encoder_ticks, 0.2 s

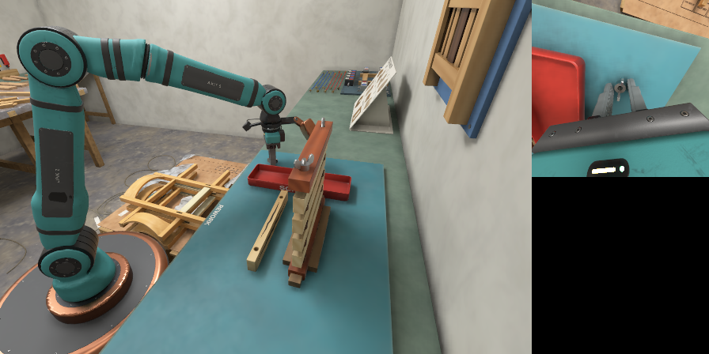R joints -43 14 99 0 66 16, 585 488 801, 0 0 -100, -46 89 0, 26. Camera 889 -302 1270, -33 78 -54, 93 36 -4
1559,2212,3174,2047,2804,2227,26

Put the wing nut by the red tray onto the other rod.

1559,2213,3173,2047,2805,2227,0
